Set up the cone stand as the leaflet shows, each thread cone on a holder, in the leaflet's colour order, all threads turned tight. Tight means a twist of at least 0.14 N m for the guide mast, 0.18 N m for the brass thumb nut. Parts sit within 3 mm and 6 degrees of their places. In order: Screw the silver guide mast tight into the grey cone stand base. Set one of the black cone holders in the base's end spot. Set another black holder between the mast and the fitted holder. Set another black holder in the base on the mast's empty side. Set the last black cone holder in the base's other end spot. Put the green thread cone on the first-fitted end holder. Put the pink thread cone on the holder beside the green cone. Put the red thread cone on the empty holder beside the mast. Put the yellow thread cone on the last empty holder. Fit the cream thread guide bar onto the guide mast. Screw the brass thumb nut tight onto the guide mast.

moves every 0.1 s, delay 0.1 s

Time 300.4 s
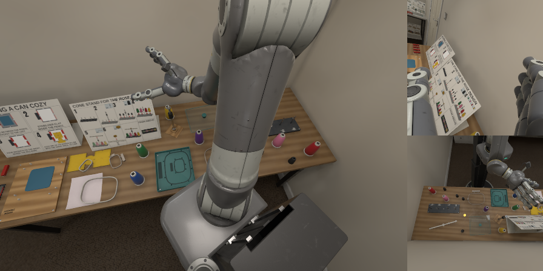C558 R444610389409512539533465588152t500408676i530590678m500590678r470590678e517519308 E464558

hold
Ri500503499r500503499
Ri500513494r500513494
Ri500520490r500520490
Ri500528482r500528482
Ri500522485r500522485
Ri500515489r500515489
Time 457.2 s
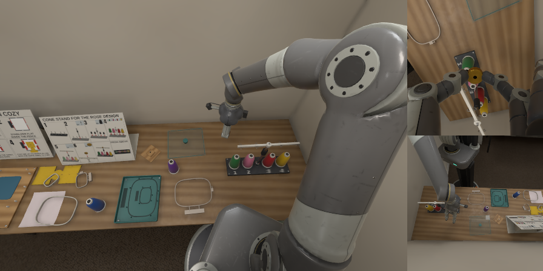C557 R531663367500600501523499597021t500477675i530608670m500521678r470608670e557530293 E526557

R543496490499481500500
R543500491499482500500
R543502490500482500500
R543503490500481500500
R543503490499481499500
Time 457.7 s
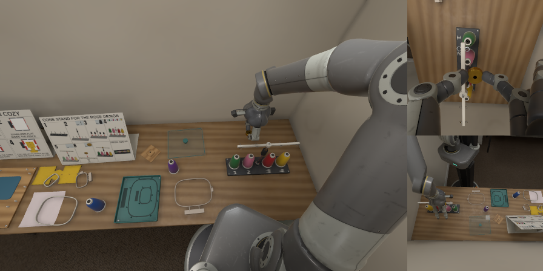C557 R555662361499600500487499599021t500477675i530608670m500521678r470608670e567528286 E526557

R542504491499483499500e521502492
R538507492500485500500e521503494
R532509493500487500500
R519514495500491499500
R508517498500496499500
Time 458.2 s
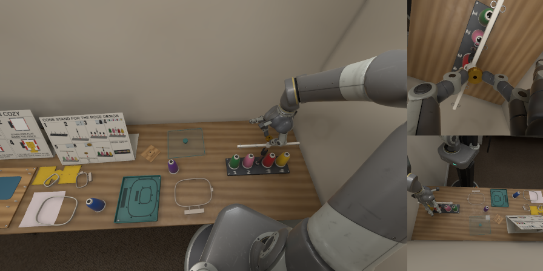C557 R576667357500600500457500590021t500477675i530608670m500521678r470608670e577530284 E526557

R502511500
R500503500
hold
hold
hold
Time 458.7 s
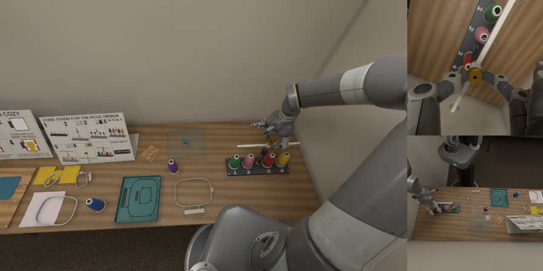C557 R576670356500600500456500590021t500477675i530608670m500521678r470608670e578531286 E526557

R500501501
R500502501500499500500
R500504501
R500505500
R500505500
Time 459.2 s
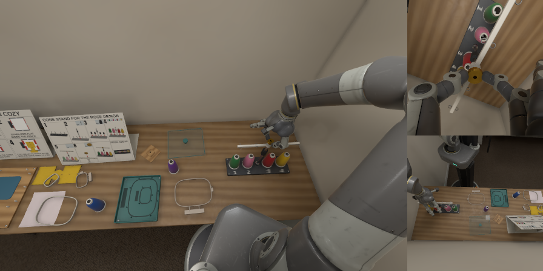C557 R576671357500600500455500589021t500477675i530608670m500521678r470608670e578532287 E526557

R500504500
R500504500
R500505500
R500500500
hold
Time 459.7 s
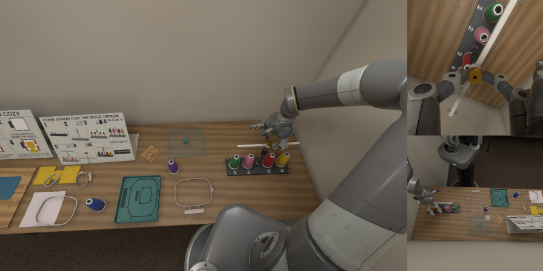C557 R576673357500600500455500589021t500477675i530608670m500521677r470608670e579533288 E526557

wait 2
R500500500
hold
Rt500523491m500465483
R500500500500508500500t500511496m500483494
R500500500500519500500t500501500m500499500
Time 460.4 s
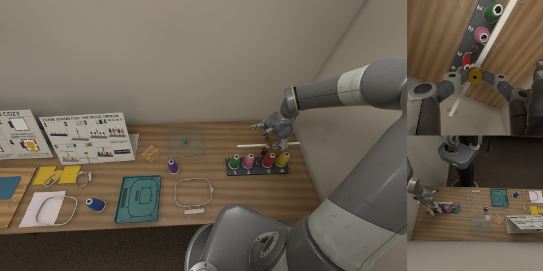C557 R576673357500600500464500593022t500476675i530608670m500521678r470608670e578532288 E526557

R500500500500531500500t500501500
R500501500500541500500
R500501500500545500500
R500500501500546500500
R501500501500546500500
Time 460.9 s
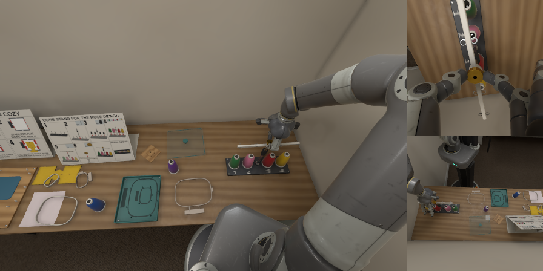C557 R576673357500600500543500590025t500475676i530608670m500523678r470608670e572531290 E526557

R501500500500546500500t500500499m500499499
R501500500500539500500t500493499i500505496m500506499r500505496
R501500500500530500500t500492499i500511492m500508499r500511492
R500500500500510500500t500491500m500508500
R499500499500485500500t500496501i500508494m500504501r500508494
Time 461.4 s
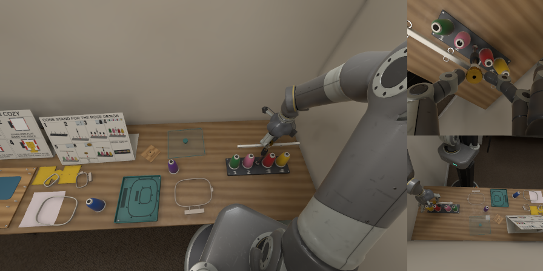C557 R577673357500600500582500557038t500468675i530614666m500529677r470614666e567531291 E526557

R500500498500466500500t500499501i500505496r500505496
R501500499500455500500t500501501i500505496r500505496
R500500499500450500500r500505496e517502496
R500500500500449500500t500501500i500505496r500505496
R501500500500449500500i500505495r500505495
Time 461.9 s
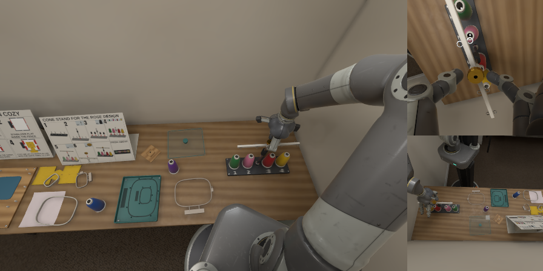C557 R577673356500600500512500599040t500467676i530621661m500531678r470621661e574531289 E526557

R500500500500449500500t500502500m500498500
R500500500500449500500t500506500m500495500
R501500500500449500500m500495500
R501500500500456500500t500506500m500495500
R500500500500467500500t500502500m500498500
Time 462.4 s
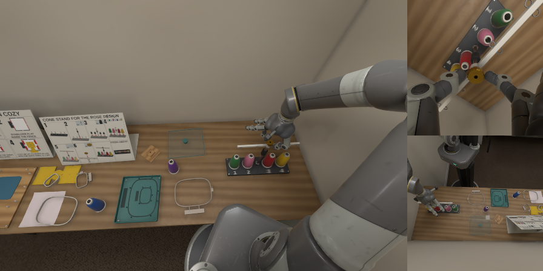C557 R577673356500600500425500566030t500473676i530620661m500526678r470620661e582533287 E526557

R500500500500489500500t500508497i500503497m500488496r500503497
R500500500500514500500t500517494i500499500m500475490r500499500
R500500500500533500500t500522491i500496503m500467485r500496503
R500500500500545500500t500516494i500494504m500473489r500494504
R500499500500551500500i500496503m500475490r500495503
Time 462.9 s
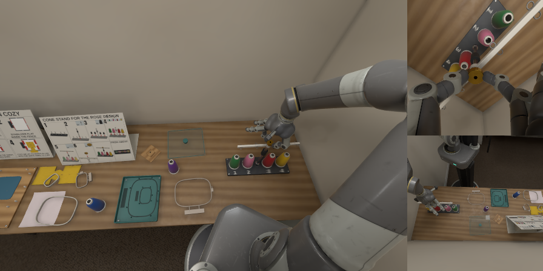C557 R577673356500600500459500591022t500477675i530610669m500522677r470610669e579533288 E526557

R500499500500552500500t500514495i500498502m500476491r500497502
R500500500500551500500m500477491e489498502
R500500500500551500500t500513496i500500499m500478492
R501499500500551500500i500499500m500479492r500503498
R500500500500551500500t500511496i500498501m500481493
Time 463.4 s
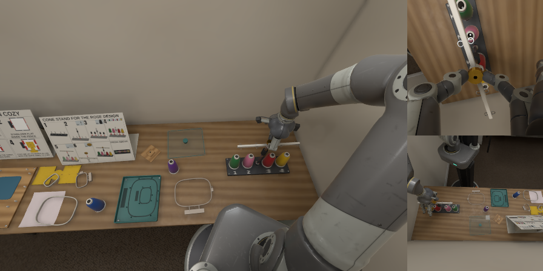C557 R577673356500600500555500584022t500477675i530608670m500522677r470605672e571531290 E526557

R500500499500544500500t500505498i500500501m500492497r500501499
R500500499500533500500t500500499i500501500m500501500r500501500
R500500500500511500500t500499500m500502500
R500500500500486500500t500497500m500503500
R501500499500467500500t500496500m500503500r500501499
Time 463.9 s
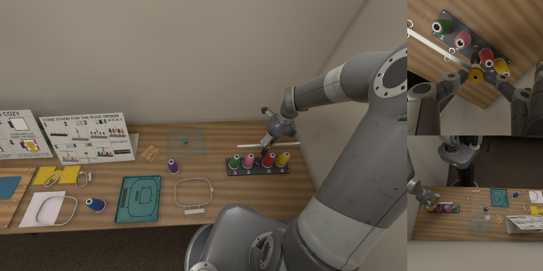C557 R577673356500600500576500565027t500475675i530609670m500525677r470605672e568531291 E526557

R501500499500455500500t500494500i500506496m500505500r500508495
R500500500500450500500t500494500r500513491
R500500500500449500500r500513491
R501500500500448500500t500498501i500505496
R500500500500448500500t500500501i500512490m500500501r500509492
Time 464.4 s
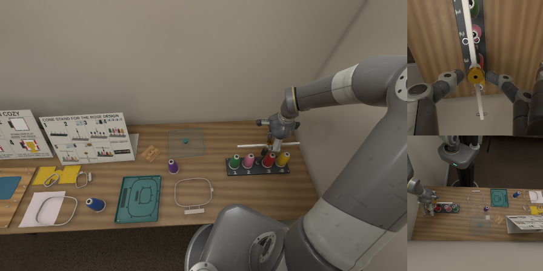C557 R577673356500600500481500598038t500468676i530613667m500529678r470617664e575532289 E526557

R500500500500449500500t500504501i500512490m500496501e518504496
R500500500500450500500t500505500
R501500500500457500500t500505500m500495500
R500500500500466500500t500502499m500498499
R500500501500480500500t500508498i500499500m500487496r500502498
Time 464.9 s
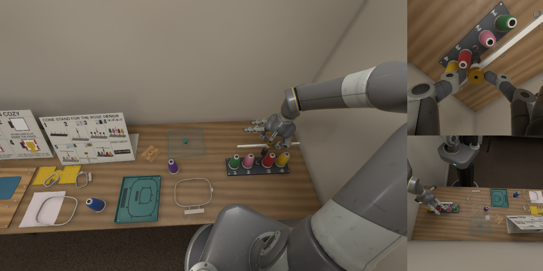C557 R577673356500600500418500557030t500473676i530624658m500526678r470621660e583534287 E526557

R500500500500493500500t500516494i500496503m500474490r500499501
Rt500524490i500493506m500463482r500495504
Ri500493505r500493506
Rt500521492i500494504m500467485r500492506
R501499499500509500500t500519493i500495504m500470487r500493505
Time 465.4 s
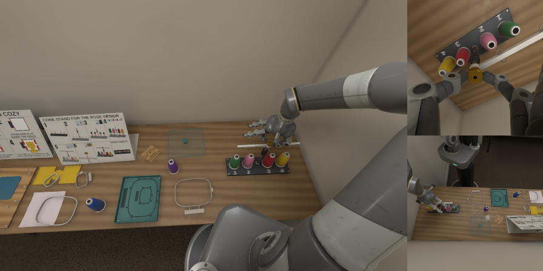C557 R577673356500600500415500553023t500476675i530612667m500522677r470612668e584534287 E526557

R501499499500521500500t500518493i500492505r500495503
R500499499500534500500t500517494i500492505m500471488
R500499499500546500500i500495503m500472488r500501499
R500499499499551500500t500516494i500495502
R500499500499552500500i500496502m500473489
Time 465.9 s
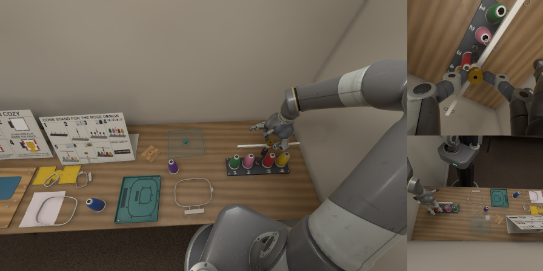C557 R577673356500600500478500597023t500476675i530603673m500523677r470603673e578532288 E526557

R500499500500552500500i500496502m500474489
R500499499500551500500t500515495i500495502
R500499499500551500500m500474490
R500499500500551500500t500514495m500477491r500506496
R500499500500544500500t500506498i500501500m500489497r500502499e491499502
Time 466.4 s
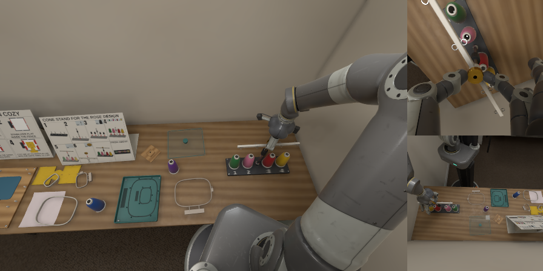C557 R577673356500600500563500578024t500476675i530597675m500522677r470603673e569531290 E526557

R500499500500533500500t500500499i500503499m500501500r500501500
R500499500500511500500t500498500i500503499m500502500
R500500500500486500500t500498500m500503500
R500500499500467500500t500497500m500503500r500499501
R501500499500455500500t500496500i500503498m500504500r500502499
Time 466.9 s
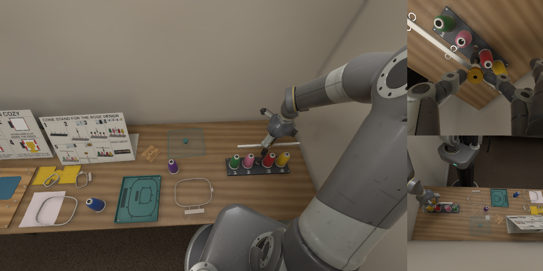C557 R577673356500600500565500576030t500473675i530600674m500526678r470604673e569531290 E526557

R500500500500450500500t500496500i500512493r500510493
R500500500500449500500i500516490m500503500r500513491
R500500500500448500500t500498500i500516489r500510493
R501500500500448500500t500500501i500515488m500499500r500516487
R501500500500449500500t500504500m500495500
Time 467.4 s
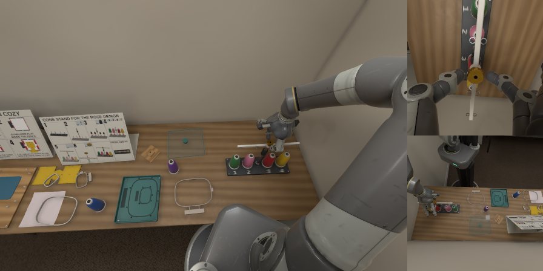C557 R577673356500600500471500596037t500469675i530618662m500530678r470616664e577532288 E526557

R500500500500450500500
R500500500500457500500t500505500m500495500e516505496
R500500500500467500500t500504500m500496500
R501500500500488500500t500504499i500499501m500493498r500501499
R500500500500513500500t500511496i500495504m500481493r500498501
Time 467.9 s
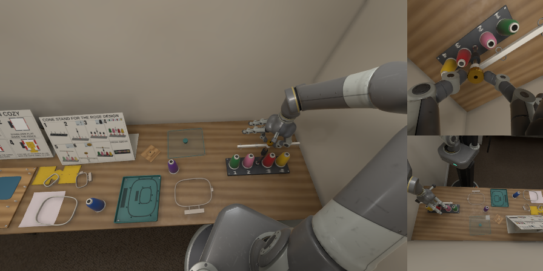C557 R577673356500600500418500557026t500475675i530624657m500524678r470623659e583534287 E526557

R499500500500533500500t500517494i500493506m500471488r500494505
R500500499500546500500t500514495i500492506m500475490r500492506
R501499499500551500500t500515495i500492506r500493505
R500499499500552500500t500514495i500492506m500477491r500495503
R500499499500551500500t500513496i500492505m500478492r500499501
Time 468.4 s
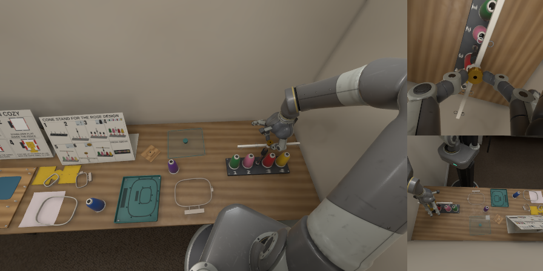C557 R577673356500600500488500599022t500477675i530614665m500522677r470607671e576532288 E526557

R500499499500551500500t500512496i500492505m500480492r500501499
R500499500500551500500t500511496i500492505
R500500500500551500500t500510497i500493504m500483494
R500499500500544500500t500504499i500499501m500492498r500502499
R500499500500533500500t500499500i500504497m500501500
